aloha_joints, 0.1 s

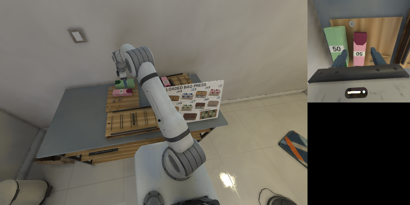R joints -21 53 66 0 61 109, 695 248 144, 0 0 -100, -100 -4 0, 67. Torso joints 482. Base. Head -10 53. Camera -4 137 755, 59 -11 -80, -18 -98 0
[-0.373, 0.921, 1.158, -0.003, 1.065, 1.906, 0.61, 0.482, 0.000, 0.000, 0.000, -0.178, 0.929]

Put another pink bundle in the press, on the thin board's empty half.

[-0.426, 1.009, 1.091, 0.006, 1.038, 2.077, 0.61, 0.482, 0.000, 0.000, 0.000, -0.178, 0.929]
